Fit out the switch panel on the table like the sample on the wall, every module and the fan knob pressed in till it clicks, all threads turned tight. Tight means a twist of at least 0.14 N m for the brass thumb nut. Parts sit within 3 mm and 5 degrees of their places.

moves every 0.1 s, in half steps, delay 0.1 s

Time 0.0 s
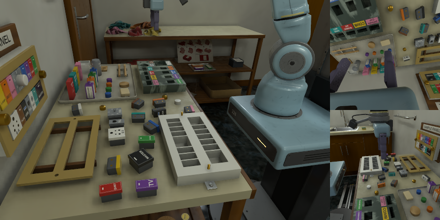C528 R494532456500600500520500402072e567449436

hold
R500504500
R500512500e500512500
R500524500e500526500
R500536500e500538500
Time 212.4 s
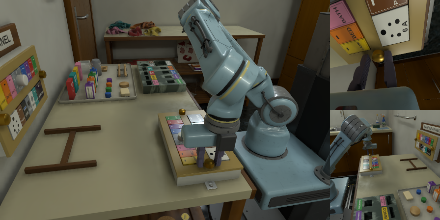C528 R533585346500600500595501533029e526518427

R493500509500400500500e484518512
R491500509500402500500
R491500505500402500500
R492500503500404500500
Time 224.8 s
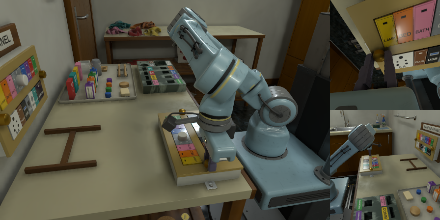C528 R530585348500600500494500600021e519526429

R509500495500598500500
R507500493500600500500
R507500493502600500500
R505500491502600500500e511484489
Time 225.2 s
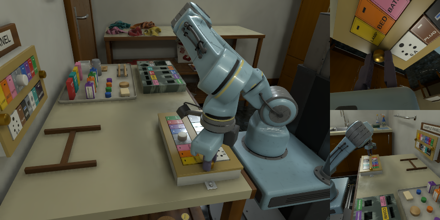C528 R532585347500600499560500580021e522522429

R505500491500602500500e511486489
R503500490500602500500e511486489
R501500490500604500500e514484488
R499500490500604500500e516482488
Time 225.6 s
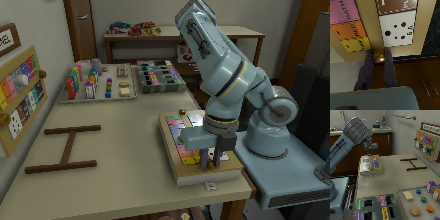C528 R533585345500600499600500508021e525518426

R499500490500604500500e518482486
R497500492502604500500e518484486
R495500491502602500500e518484486
R495500493500604500500e518482488
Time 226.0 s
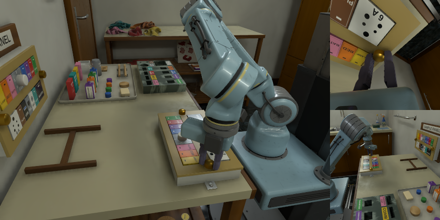C528 R532585344500600500583500444021e528516424

R493500493500608500500
R493500495500608500500
R492500497500608500500
R492500499500606498500e519484492
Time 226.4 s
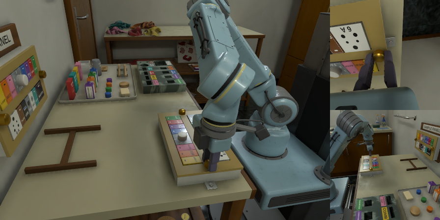C528 R530585343500600500509500400021e534510421

R492500501500606498500e513490495
R494500503500606500500e510492497
R494500503500604500500
R498500502500570498500e508494499
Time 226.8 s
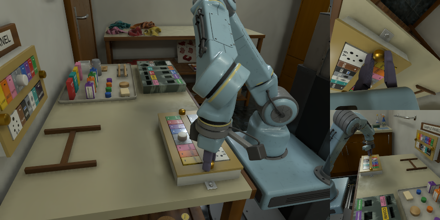C528 R528585344500600500436500423021e537507421

R500500500500530500500
hold
hold
R500500496500498500510
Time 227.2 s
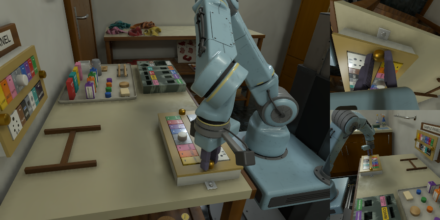C528 R528585344500600500426500433021e538507421

R498500496500494500508e486510500
R501500494500472498500
R503500494500444500500
R509500495500418500500
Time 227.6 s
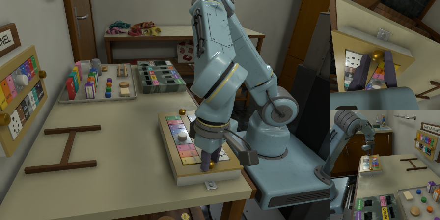C528 R528585343501600500436500423029e535509421

R510500497500400500500
R510502497500392500500
R512500497500392500500e475524507
R512500501500394500500
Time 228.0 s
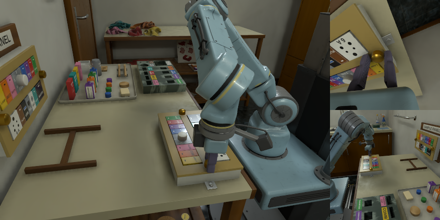C528 R531585342500600500515500401029e530514422

R509500505500394500500
R509500507498394500500
R509502509500394500500e482518512
R507500509500394500500e474528511
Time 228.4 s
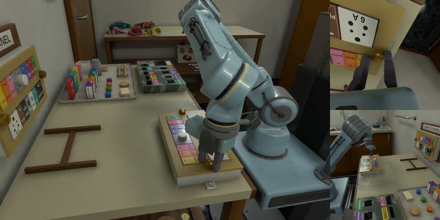C528 R532585343500600500574500432029e527517423

R505500509500398500500e476526511
R503500510500400500500e484518512
R503500510500400500500e488514513
R499500512500400500500e490512513
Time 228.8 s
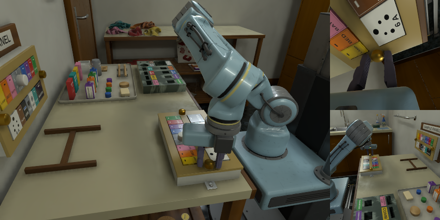C528 R534585345500600500599500512029e522522426

R495502511498402500500e490512513
R495500507498410500500e491510511
R496500503500442500500e495508505
R496500500500480500489
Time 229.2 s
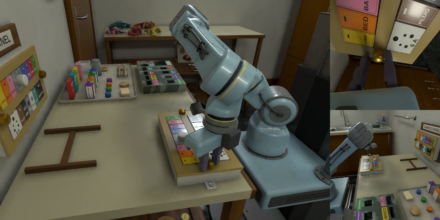C528 R533585347500600499576500565029e521524428

hold
hold
R498500500500500500494
R498500500500504500500
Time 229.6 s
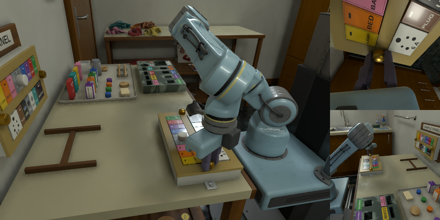C528 R532585347500600499574500568021e520525428

R500500498500530500500
R503500494500558500500
R501500492500582500500
R501500492502594500500
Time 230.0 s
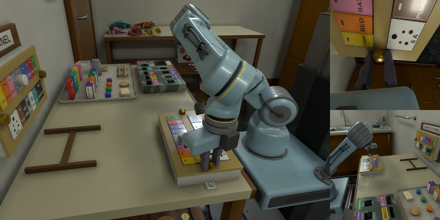C528 R533585346500600499590500544021e521524428

R501500492502600500500
R499500492502604500500
R497500492500602500500
R497500494500602500500
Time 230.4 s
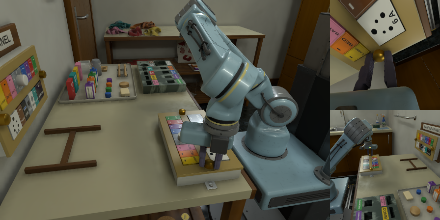C528 R532585344500600499592500462021e526518425

R495500493500602500500e513484490
R495500495502606500500
R495500495502606498500
R494500497500606498500e515486494
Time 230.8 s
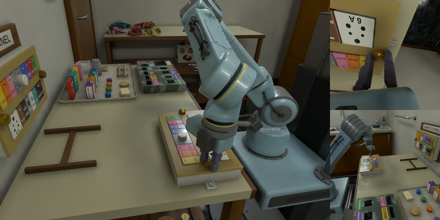C528 R531585343500600500548500413021e528516423

R494500499500606500500
R494500501500604500500
R494500501500606498500
R494500503500608498500
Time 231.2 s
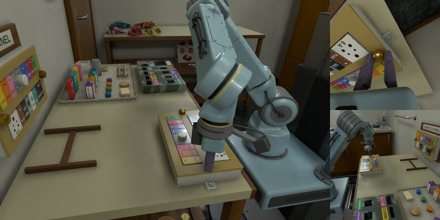C528 R529585343500600500473500404021e532512422

R495500505500610500500e525480495
R497500506500608500500
R497500506500608498500
R499500506500594498500e521484496
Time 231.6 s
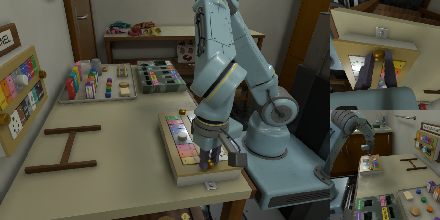C528 R528585344500600500412500453021e538507421

R500500502500556500500
hold
hold
R498500496500500500510
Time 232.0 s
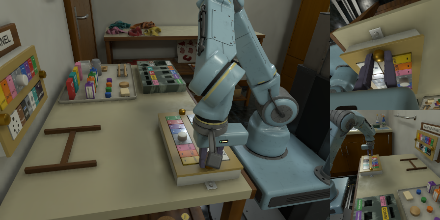C528 R527585345500600500401500486021e541505420

R498500496500494500508
R499500494500470500500
R499500494498442500500
R501500492498418500500
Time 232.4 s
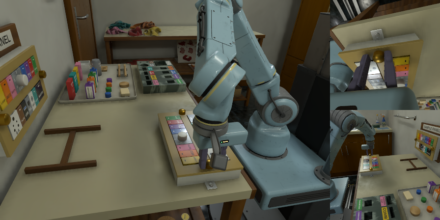C528 R527585344500600500406500465029e539506421

R505500491500400500500
R507500491500394500500
R509500493500390500500e469528502
R511500495500392502500e473526503
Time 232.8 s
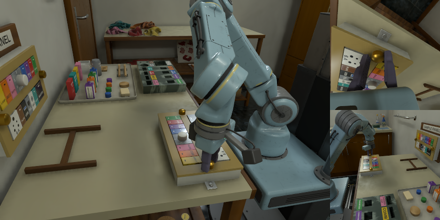C528 R529585342501600500457500410029e533511421

R512502497500392502500e477522503
R512500499500392500500
R512500501500392500500
R512500503500394500500e475526507
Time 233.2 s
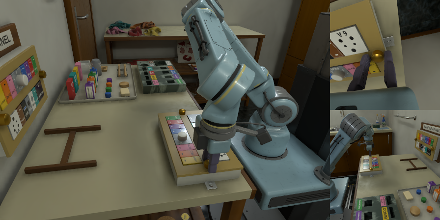C528 R531585342500600500526500403029e529515422

R511500505500394500500e473528509
R507502509500396500500e481520510
R507500509500394500500e487514510
R505500511500398500500e489512511
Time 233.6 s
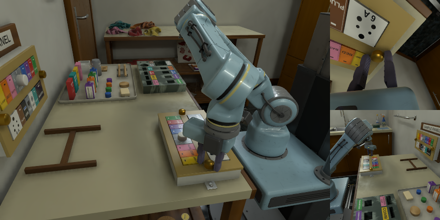C528 R533585344500600500591500460029e524520424

R503500510500400500500e490512513
R501500512500400500500e490512513
R499500510500400500500e490512513
R497500510498400500500e490512513
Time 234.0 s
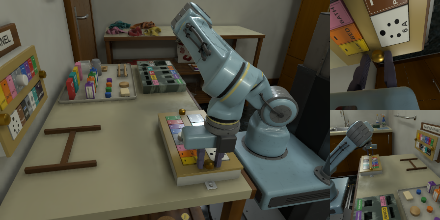C528 R533585346500600500597500524029e522522426

R495500505498428500500e493510509
R496500502500468500489
R496500500500492500500
hold
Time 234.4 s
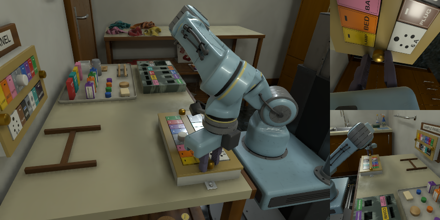C528 R532585347500600500579500562024e521524428

R498500500
R498500500500502500495
R500500498500518500500
R500500496500544500500
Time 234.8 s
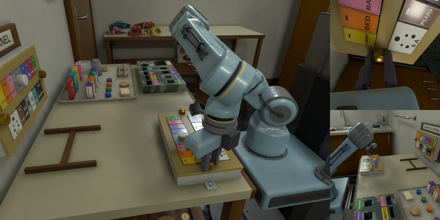C528 R532585347500600499582500558021e521524428

R501500494500570500500
R501500492502590500500
R499500492502598500500
R499500492500602500500
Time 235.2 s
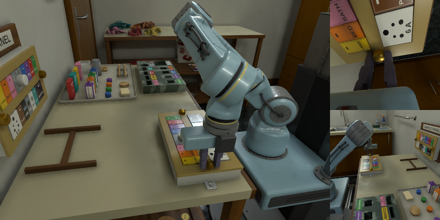C528 R533585345500600500600500510021e522522426

R497500492500600500500
R497500494502602500500
R495500493502604500500e513484490
R495500495502606500500
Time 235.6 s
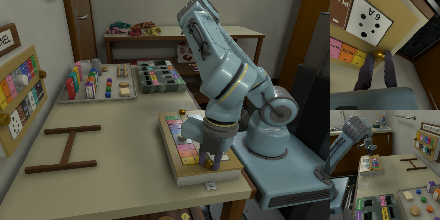C528 R532585344500600500579500438021e526518424

R495500495500606500500
R494500497500604500500
R494500499500604498500
R494500501500604498500e517486494
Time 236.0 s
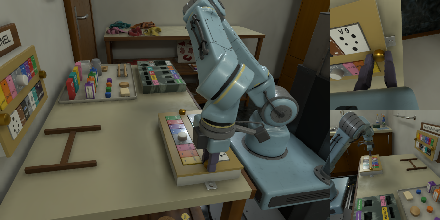C528 R530585343500600500512500401021e530514423

R494500501500606498500
R494500503500608498500
R496500503502608500500
R497500506502608500500
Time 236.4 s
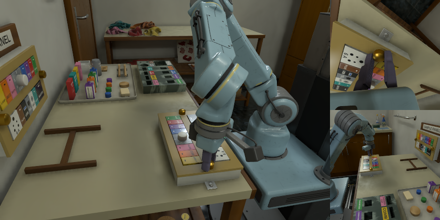C528 R528586344500600499437500422021e535510422

R497500506500608500500e523482497
R499500506498606500500
R501500506498604500500e520484498
R502500504500578500500
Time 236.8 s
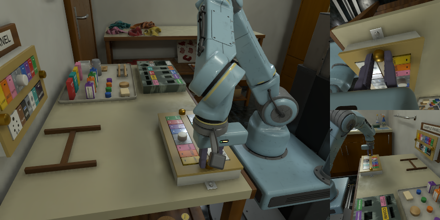C528 R527586346500600500400500491021e540505421

R500500500500534500500
hold
R500500496
R500500496498500500510
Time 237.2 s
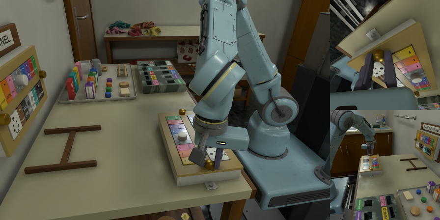C528 R528586346500600500401500516021e543503420

R498500496498500500508
R498500498
R498500498500482498500
R497500496500454500500
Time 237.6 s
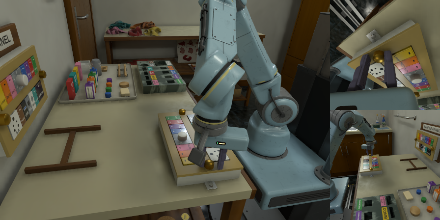C528 R527586346500600500401500515029e542503420

R497502492500426500500
R501500490500404500500
R503500490500396500500
R507500491500392500500
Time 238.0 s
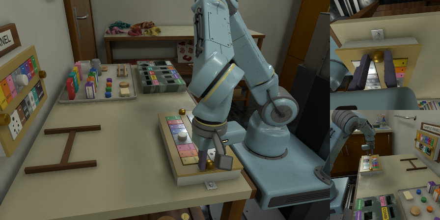C528 R527586344500600500415500448029e536508421

R507500491500392500500
R509500491500392500500e471526503
R511502495500392500500e473526503
R512502497500390500500e477522503
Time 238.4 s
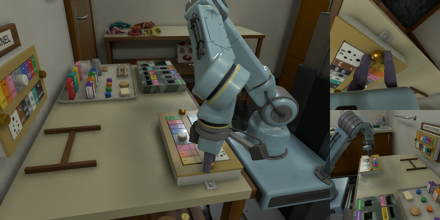C528 R529586342501600500479500402029e530514422

R512500499500392500500e475524505
R512500501500394500500e473528509
R509500505498398500500e481522510
R509500507498396500500e487516508
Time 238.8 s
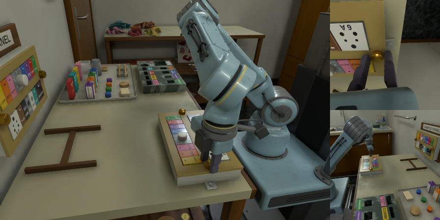C528 R532585342500600500546500411029e526518422

R509500507500396502500e489512509
R507502509500396502500e489512509
R505502511500398500500e489512511
R501500510500398500500e489514511
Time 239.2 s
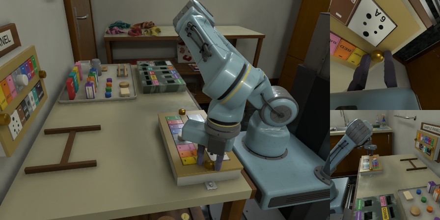C528 R533586344500600500595500469029e523521424

R501500510500398500500e488514513
R499500510500414500500
R498500504500456500500
R496500500500486500486
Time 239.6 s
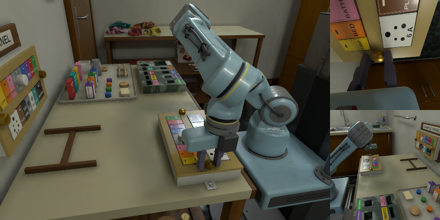C528 R533586346500600500594500534029e521523427

hold
hold
hold
hold
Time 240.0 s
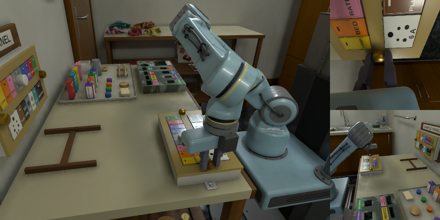C528 R533586346500600500593500536021e521523427

hold
R498500500500510500490
R498500496500534500500
R499500494500562500500
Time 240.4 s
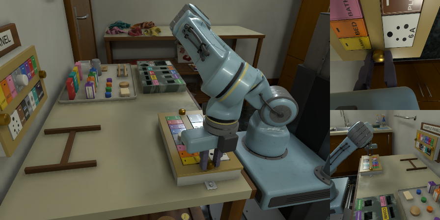C528 R533586346500600500595500531021e521523427

R499500492500586500500
R497500492500598500500
R497500492500602500500
R495500493500602500500
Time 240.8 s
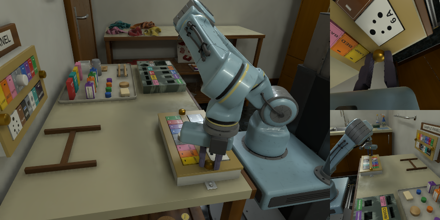C528 R532586344499600500591500458021e525519424

R495500493500602498500
R495500495500604498500
R495500495500604498500e513486493
R492502497500608498500
